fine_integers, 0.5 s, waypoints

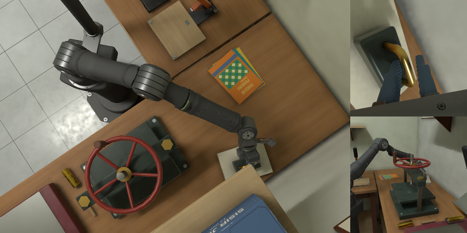R 303 781 62, 62 34 -71, 62 33 71, 24. Camera 253 457 1328, -7 -2 -100, -18 98 0
30324,78077,6163,13299,22229,9276,2401

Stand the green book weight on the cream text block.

29845,77762,6349,13290,22234,9223,2973
